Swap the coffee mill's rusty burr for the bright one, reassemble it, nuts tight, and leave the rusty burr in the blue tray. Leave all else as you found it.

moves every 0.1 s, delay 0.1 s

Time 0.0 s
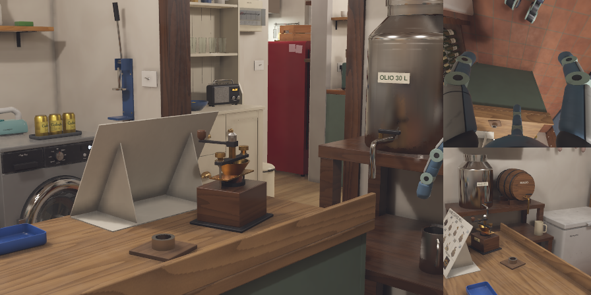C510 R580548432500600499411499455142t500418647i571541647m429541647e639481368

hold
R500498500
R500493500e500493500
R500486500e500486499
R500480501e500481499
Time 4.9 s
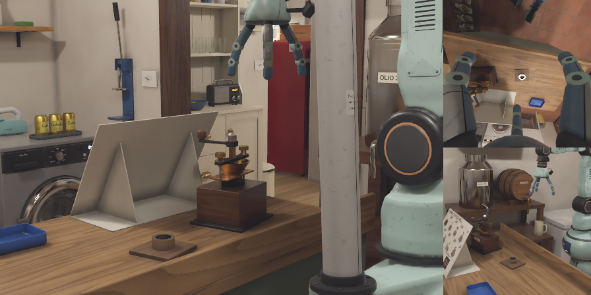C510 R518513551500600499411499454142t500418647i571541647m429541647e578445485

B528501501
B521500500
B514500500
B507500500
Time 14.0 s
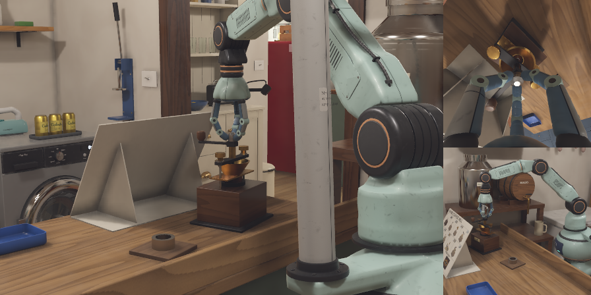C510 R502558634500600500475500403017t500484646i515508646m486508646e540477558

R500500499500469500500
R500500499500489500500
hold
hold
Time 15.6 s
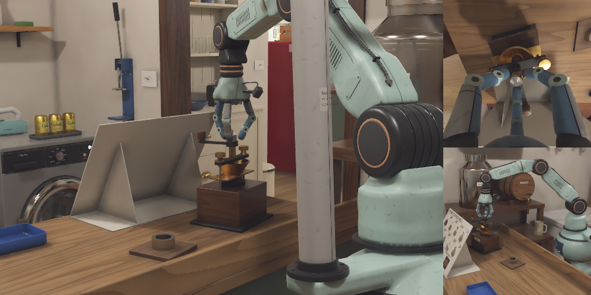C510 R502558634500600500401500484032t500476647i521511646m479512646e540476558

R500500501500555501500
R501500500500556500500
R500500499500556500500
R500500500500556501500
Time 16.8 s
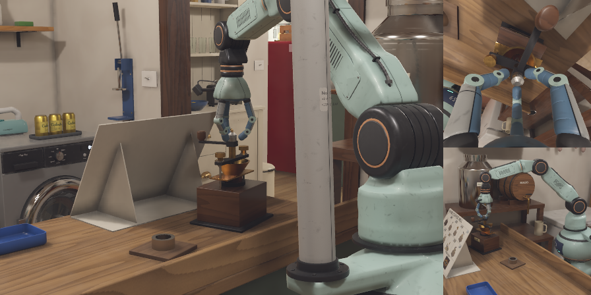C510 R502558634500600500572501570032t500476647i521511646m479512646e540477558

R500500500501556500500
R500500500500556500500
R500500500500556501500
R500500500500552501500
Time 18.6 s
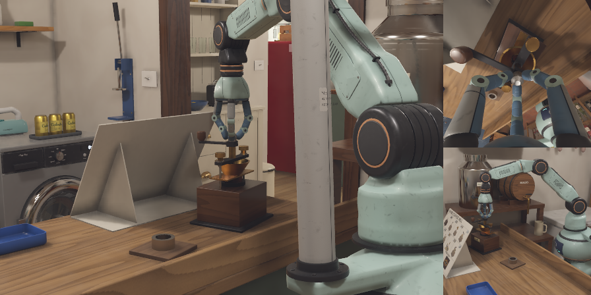C510 R502558634500600500584500445018t500483646i515509646m486508646e540477558

R500500500500476500500i486492493
R500499500500455500500i487492493
R500499500500446500500t500510495
R500500500500444500500
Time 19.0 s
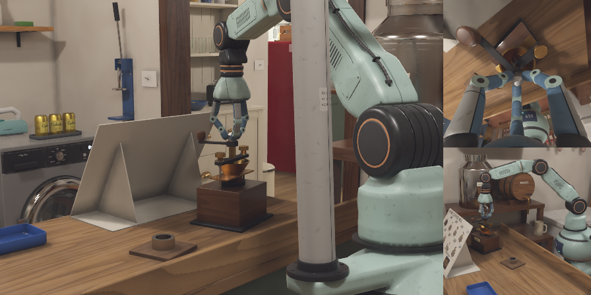C510 R502558634500600500599500487017t500484646i514509646m486507646e540477558

R500499500500443500500
R500499500500444499500
R500499500500444499500
R500499500500444500500
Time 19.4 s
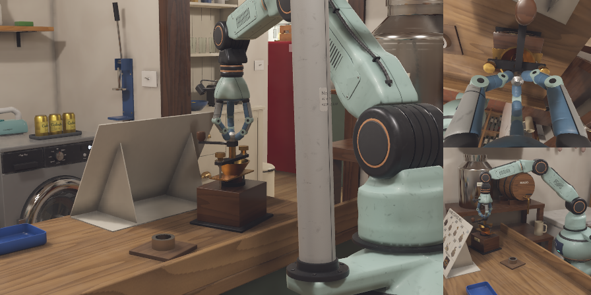C510 R502558634500600500575500566017t500484646i514509646m486507646e540477558

R500500500500444500500
R499500500500443500500i488491493m515494492
R499499500500444499500
R499499500500444499500
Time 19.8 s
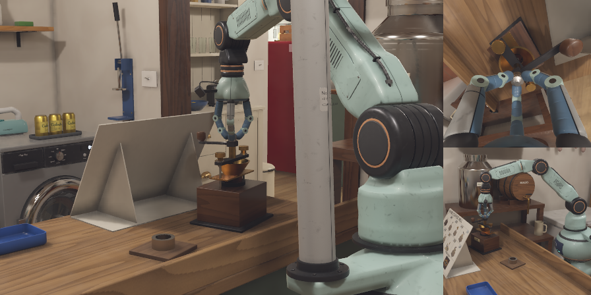C510 R502558634500600500500500600017t500484646i514509646m486507646e540476558

R499499500499444500500
R499499500499444500500
R499500499500443500500
R499500499500444500500
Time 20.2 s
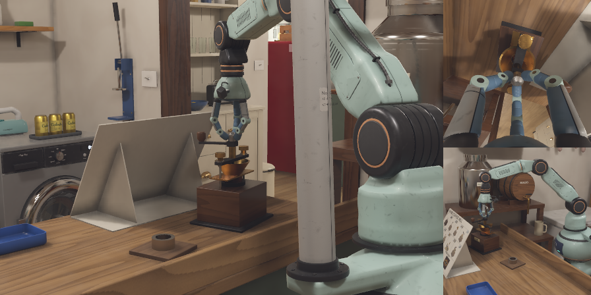C510 R502558634499600500425500566017t500484646i514508646m486507646e540477558

R499499499500444499500
R499499499500444499500
R499499499500444500500
R500499499500444500500
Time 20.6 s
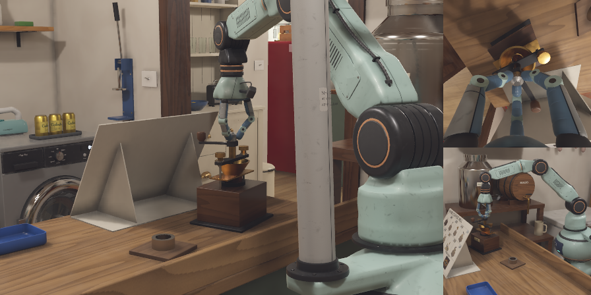C510 R502558634500600500401500488017t500484646i514508646m486507646e540477558

R500499499500443499500
R500500499500443499500
R500500499500444500500
R500499499500445500500
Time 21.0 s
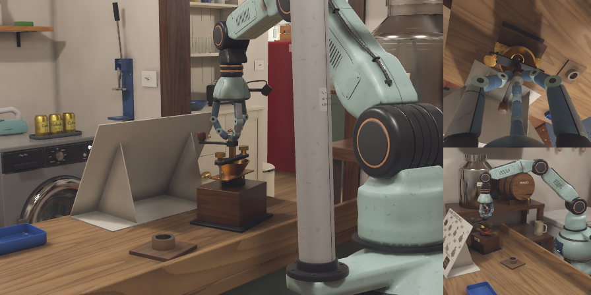C510 R502558634500600500444500417017t500484646i515508646m486507646e540477558

R500499499500444499500
R500499499500447499500
R500499499500468500500
R500499500500488500500
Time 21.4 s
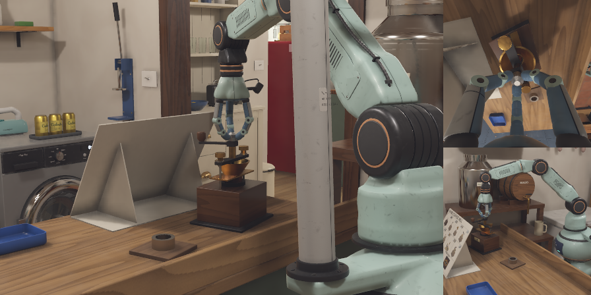C510 R502557634500600500518500402017t500484646i515508646m486507645e540476558

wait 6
R500499499
hold
hold
R501499500500502500500t500506498i494496497m507497497
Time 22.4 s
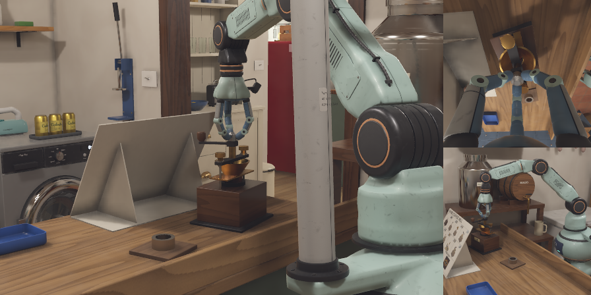C510 R502557634500600500523500403017t500484646i515508646m486507645e540476558

R501499500500507500500t500499500i499500500m501500500
R500499499500526500500t500498500i502501500m498501500
R500499499500545501500t500496500i503502500m497502500
R500500500500554501500t500496500i503503500m496502500
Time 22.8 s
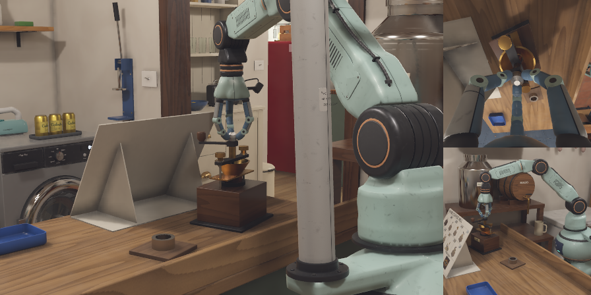C510 R502557634500600500505500400020t500481647i516508646m485509646e540476558

R500500500500555500500
R500500500500555500500t500498500i502501500m497501500
R500500500500556500500i502501500m498501500
R500500500500556501500t500499500m498501500
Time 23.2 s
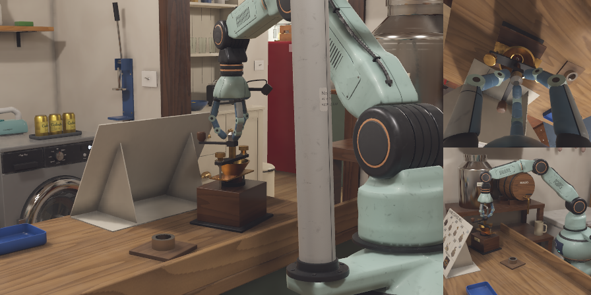C510 R502557634500600500430500429028t500477647i519511646m481510646e540476558

R500500500500556501500
R500500500500556500500t500499500
R500500500500556500500
R500500500500556501500
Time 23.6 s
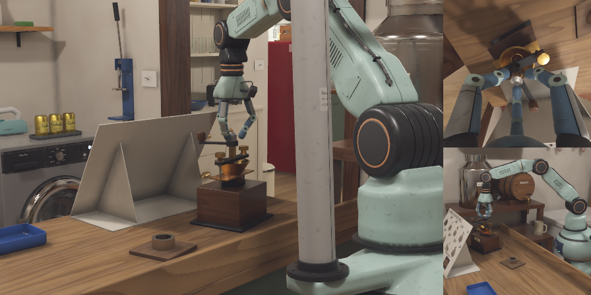C510 R502557634500600500400500505031t500476647i521511646m480511646e540476558

R500500500500556501500m500501500
R500500500500556500500
R500500500500556500500
R500500500500556501500
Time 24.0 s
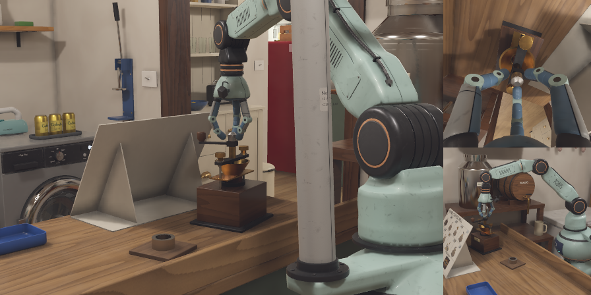C510 R502557634500600500438500578032t500476647i521511646m480512646e540476558

R500500500500556501500
R500500500500556500500
R500500500500556500500
R500500500500555501500
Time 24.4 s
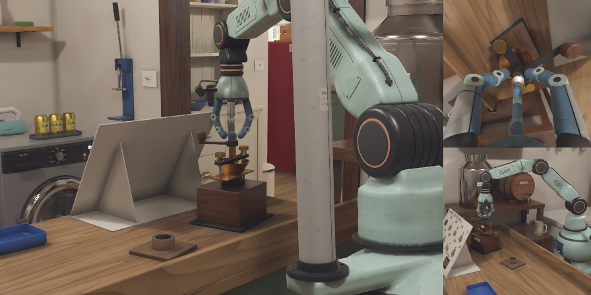C510 R502557634500600500517500598032t500476647i521511646m480512646e540476558

R500500500500556501500
R500500500500556500500
R500500500500555500500
R500500500501556500500
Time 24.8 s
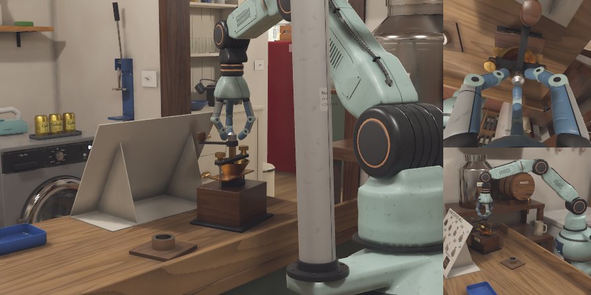C510 R502557634500600500585501553032t500476647i521511646m480512646e540476558

R500500500501556500500
R500500500500556500500
R500500500500552501500
R500500500500532500500
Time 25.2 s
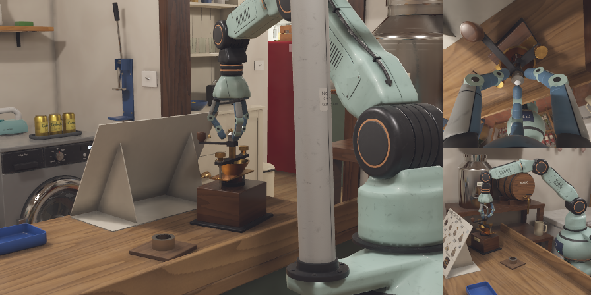C510 R502557634500600500596500471032t500476647i521511646m480512646e540476558

R500500500500511500500
R500500500
hold
Rt500505500i496498500m504497500
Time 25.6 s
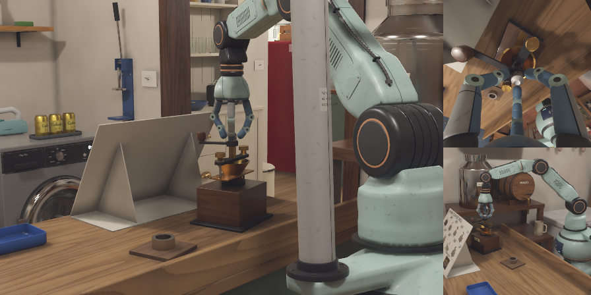C510 R502557634500600500584500445032t500476647i521511646m480512646e540476558

Rm508495500
Rt500505500i496498500m503498500
Rt500505500i496498500m504498500
Rt500505500i496498500m503498500
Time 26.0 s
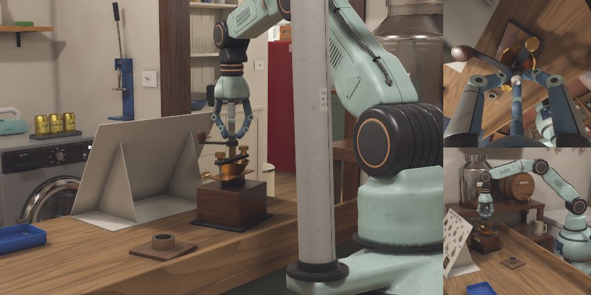C510 R502557634500600500584500445021t500481647i517509646m485509646e540476558

Rt500501500i499500500m500499500
Rt500505497i494496497m505497497
Rt500509495i488493494m511494494
R500500500500496500500t500512494i485491492m514492492
R500500500500477500500t500508496i491494494m509495495
R500500500500456500500i491494495
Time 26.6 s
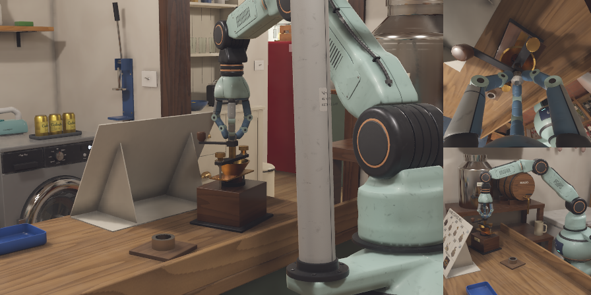C510 R502557634500600500587500451017t500483646i515509646m486508646e540476558

R500499500500446500500
R500499500500443499500t500509496i489492494m511494494
R500500500500444499500t500510495i488491493m513494493
R500499500500444500500t500511495i487491492m513493493
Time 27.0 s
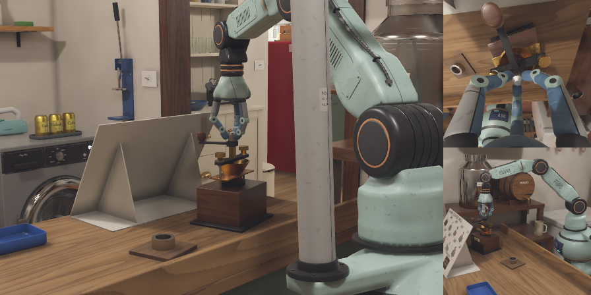C510 R502557634500600500596500529017t500484646i515509646m486508646e540476558

R500499500500444500500
R499499500500443500500
R499499500500443500500
R500499500500444499500
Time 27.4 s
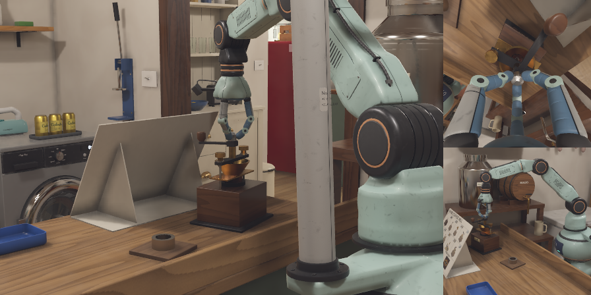C510 R502557634499600500541500591017t500484646i514509646m486508646e540476558

R499499500500444499500
R499499500500444500500
R500499499499444500500i488490493m515494492
R499499499500444499500
